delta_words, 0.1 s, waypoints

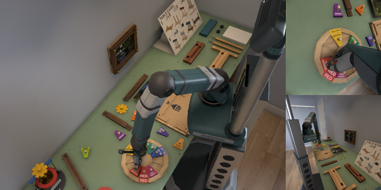R -75 1375 554, -6 80 -60, 8 60 80, 0, tips 24 40 122, 18 61 109, 6 44 74. Base. Camera 1424, -3 80 60, 100 3 0

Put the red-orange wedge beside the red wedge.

R down 5 cw 1t500503499i500499500m500500500 B500500500
